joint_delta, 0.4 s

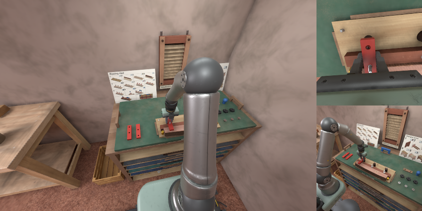R joints 5 24 1 118 0 37 -4, 478 -36 96, 0 0 -100, 0 -100 0, 29. Torso joints 572. Base. Camera 13 135 719, 71 -14 -69, -19 -98 0

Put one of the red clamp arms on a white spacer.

R500501500501500499500517 B500500500
